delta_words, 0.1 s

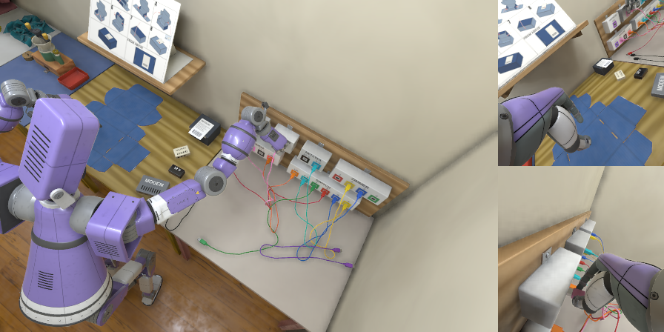R 229 1013 696, 18 97 18, 82 -5 -57, 3, tips 16 35 124, 18 60 126, 7 45 63, -10 44 56. L -621 987 762, 1 100 0, -73 1 -68, 15, tips 15 -25 124, 15 -68 125, 6 -43 75, -10 -40 67. Base. Camera 1251, 9 86 50, 99 -10 0

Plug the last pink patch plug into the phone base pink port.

R away 2 tipaway 0 close 2t503523490i502473487m500500500r500499501 L right 0 open 1t500501500i501500500m500500500r500500500 B500500500
